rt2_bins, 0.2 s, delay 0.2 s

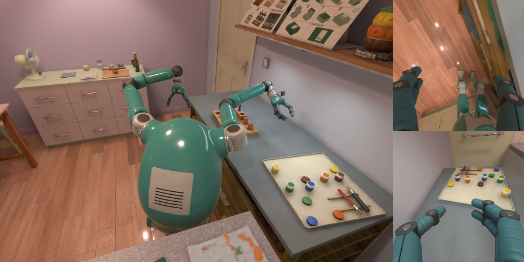R 422 -530 194, -67 -57 -48, -63 77 -4, 47, tips 0 -32 145, 12 31 147, -12 31 146. L 494 164 149, 0 0 -100, 0 -100 0, 126, tips 0 75 145, 12 -74 147, -12 -74 147. Base. Camera -716 -212 796, 81 17 -56, 21 -98 1

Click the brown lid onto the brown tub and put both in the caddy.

0 95 119 121 142 105 123 160 128 128 128 128 128 128 128 128 128 128 128 128 128 128 128 0 128 128 128 128 128 128 128 128 128 128 128 128
